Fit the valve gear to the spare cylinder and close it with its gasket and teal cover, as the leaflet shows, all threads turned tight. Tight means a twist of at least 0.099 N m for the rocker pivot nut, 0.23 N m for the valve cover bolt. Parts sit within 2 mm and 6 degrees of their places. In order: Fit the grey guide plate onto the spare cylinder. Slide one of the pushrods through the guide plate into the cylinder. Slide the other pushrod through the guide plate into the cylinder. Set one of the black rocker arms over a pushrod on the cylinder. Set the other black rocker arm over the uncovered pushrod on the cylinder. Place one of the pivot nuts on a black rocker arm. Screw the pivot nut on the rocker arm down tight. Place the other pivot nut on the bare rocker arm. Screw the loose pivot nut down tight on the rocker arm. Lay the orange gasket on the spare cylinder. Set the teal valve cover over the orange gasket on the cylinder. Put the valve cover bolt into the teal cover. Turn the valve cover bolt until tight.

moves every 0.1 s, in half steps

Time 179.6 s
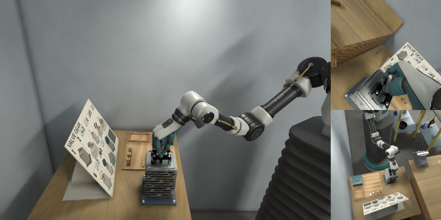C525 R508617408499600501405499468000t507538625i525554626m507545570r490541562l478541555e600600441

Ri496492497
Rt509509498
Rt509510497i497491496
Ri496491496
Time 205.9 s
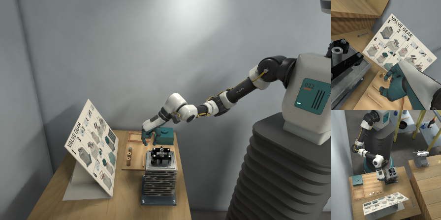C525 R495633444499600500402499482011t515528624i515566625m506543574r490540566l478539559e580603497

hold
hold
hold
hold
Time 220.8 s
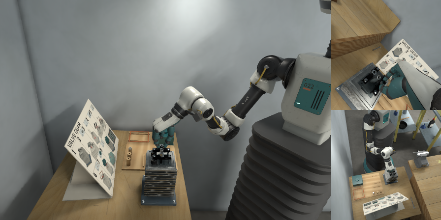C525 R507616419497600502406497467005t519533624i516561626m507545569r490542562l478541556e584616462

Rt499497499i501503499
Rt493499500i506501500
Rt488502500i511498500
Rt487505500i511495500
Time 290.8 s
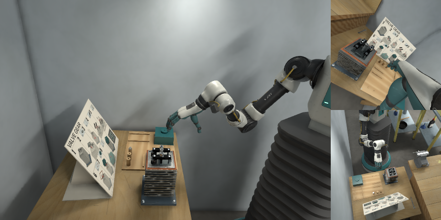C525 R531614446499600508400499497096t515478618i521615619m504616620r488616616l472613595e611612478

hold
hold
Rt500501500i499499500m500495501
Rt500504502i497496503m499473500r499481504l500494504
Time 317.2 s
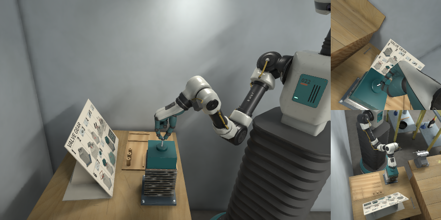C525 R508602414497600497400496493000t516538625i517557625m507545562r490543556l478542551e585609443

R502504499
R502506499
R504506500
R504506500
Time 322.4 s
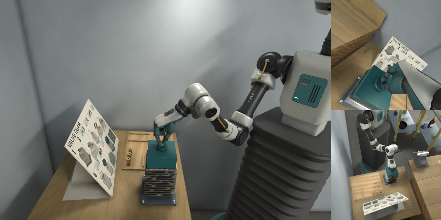C525 R508609414496600497400496493000t509541625i522555626m507544569r490542562l478541556e588611446

Rt511508497
hold
Rt510511496i498489495
Ri497489495
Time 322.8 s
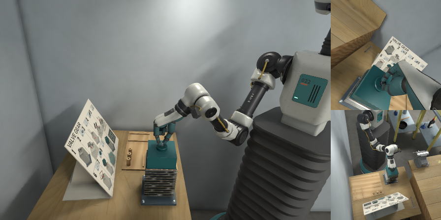C525 R507609414497600497400496493000t511539625i520556626m507544569r490542562l478541556e588612446

Rt509512496i497488495
Rt509513495
hold
Rt504499500i500502500
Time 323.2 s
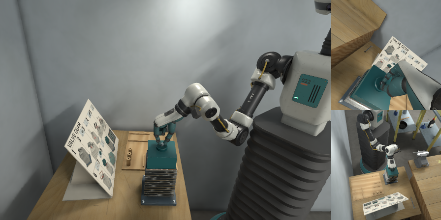C525 R508609414497600497400496493000t515537625i516557625m507544569r490542562l478541556e588612446

Rt503496500i500505500
Rt501496500
Rt496498500i503503500
Rt491501500i508499500
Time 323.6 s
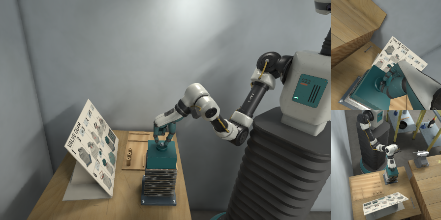C525 R508609414497600497400496493005t514533625i518562625m507544569r490542562l478541556e588612446

Rt489505500i510496500
Rt492506499i507494499
Rt499508499i501493499
Rt506510498i496490497
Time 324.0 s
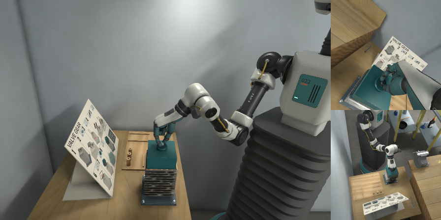C525 R508609414497600497400496493000t506541624i526555625m507544569r490542562l478541556e588612446

Rt510511498i494488497
Rt511506499i496492497
Ri497492497
Rt511507498
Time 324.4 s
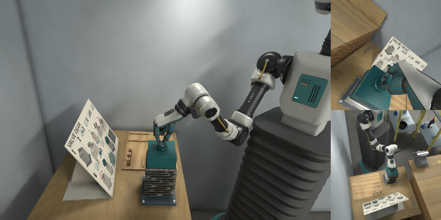C525 R507609414496600497400496493000t509540625i523555626m507544569r490542562l478541556e588611446

Rt510509497i497491496
Ri497490495
Rt510511496i497489495
hold
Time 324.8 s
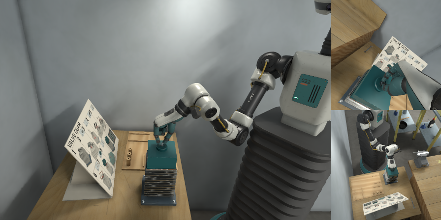C525 R508609414497600497400496493000t511539625i519556625m507544569r490542562l478541556e588612446

Ri498488495
Rt509513495
Rt505499500i498501500
Rt504497499i499504500
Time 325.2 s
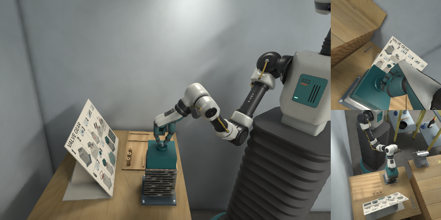C525 R508609414497600497400496493000t515536625i516558625m507544569r490542562l478541556e588612446

Rt503496500i499505500
Rt499498500i502503500
Rt493500500i506501500
Rt490503500i510497500
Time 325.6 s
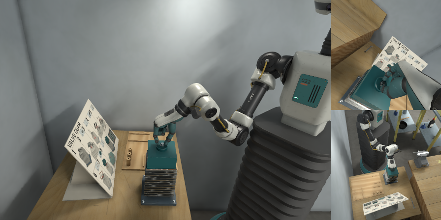C525 R508609414497600497400496493004t512534625i520561625m507544569r490542562l478541556e588612446

Rt490505500i509495500
Rt496507500i504494500
Rt504509499i498491498
Rt510512498i495488497
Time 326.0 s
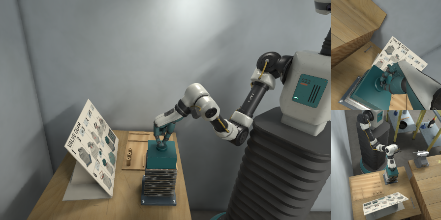C525 R508609414497600497400496493000t507541625i525554625m507544569r490542562l478541556e588612446

Rt511507498i495491497
Rt510506499i496492497
Rt510507498
Ri497491496
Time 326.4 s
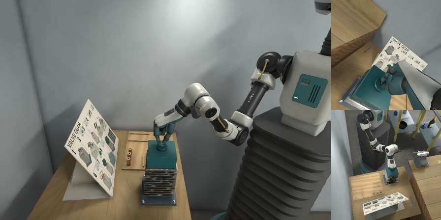C525 R507609414496600497400496493000t510540625i522555626m507544569r490542562l478541556e588612446

Rt510510497
Rt510510496i497490495
Rt510512495i497489495
Ri498488495
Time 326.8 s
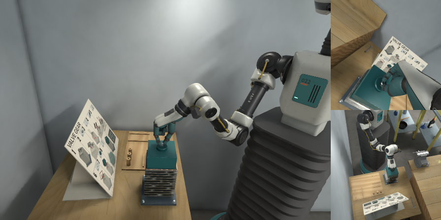C525 R508609414497600497400496493000t512538625i518557625m507544569r490542562l478541556e588612446

hold
Rt505500500i499500500
Rt504498500i499503500
Rt504496500i499505500
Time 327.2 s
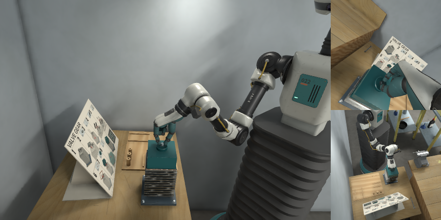C525 R508609414497600497400496493001t516535625i516559625m507544569r490542562l478541556e588612446

Rt500497500i500504500
Rt495499500i505502500
Rt490502500i509498500
Rt489505500i510495500
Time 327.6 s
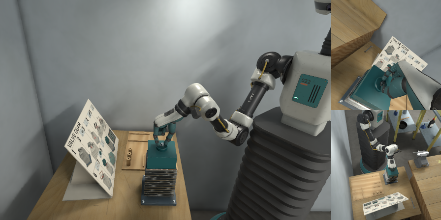C525 R508609414497600497400496493003t510534625i523560625m507544569r490542562l478541556e588612446

Rt494506499i506494499
Rt501508499i500492499
Rt508511498i496490497
Rt510512498i494488496
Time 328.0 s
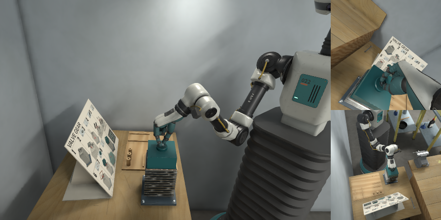C525 R508609414496600497400496493000t508542624i525554625m507544569r490542562l478541556e588612446

Rt510506499i495492497
Rt510506499
Rt510508498
Rt510509497i498491496
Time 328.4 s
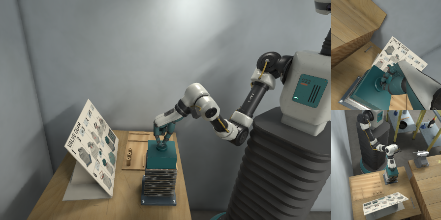C525 R507609414496600497400496493000t510540625i522555626m507544569r490542562l478541556e588611446

Rt510510496i497490496
Rt510511495i497489495
Rt509512495
Rt508514495i499488495
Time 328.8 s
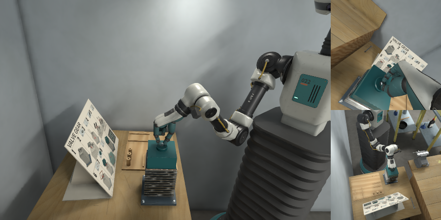C525 R507609414497600497400496493000t514537625i518557625m507544569r490542562l478541556e588612446

hold
Rt504499500i499502500
Rt503496500i500505500
Rt502496500
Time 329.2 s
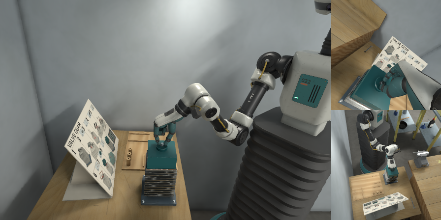C525 R508609414497600497400496493002t517535625i516560625m507544569r490542562l478541556e588612446

Rt497498500i502503500
Rt492501500i507500500
Rt489504500i510496500
Rt491506500i509495500
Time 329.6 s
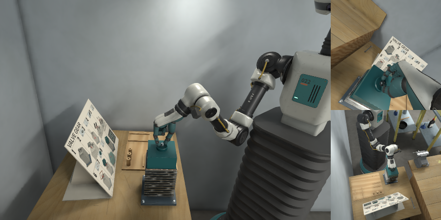C525 R508609414497600497400496493001t508535625i525559625m507544569r490542562l478541556e588612446

Rt498507499i503493499
Rt505510499i497491498
Rt510511498i494488497
Rt511507499i495492498
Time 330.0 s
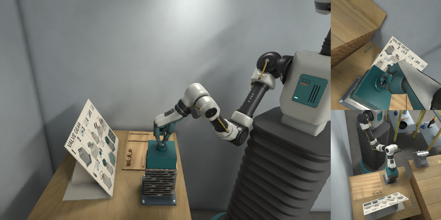C525 R508609414496600497400496493000t508542625i524554626m507544569r490542562l478541556e588612446

Ri496492497
Rt510507498
Rt510509497i497491496
Rt509510496i497490495
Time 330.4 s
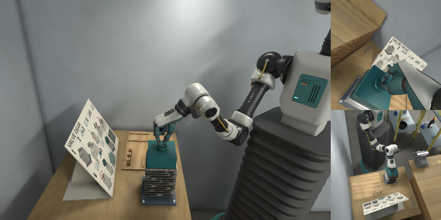C525 R507609414496600497400496493000t511539625i521556626m507544569r490542562l478541556e588611446

Rt509511496i497489495
Rt509512495
Rt509513495i499488495
hold
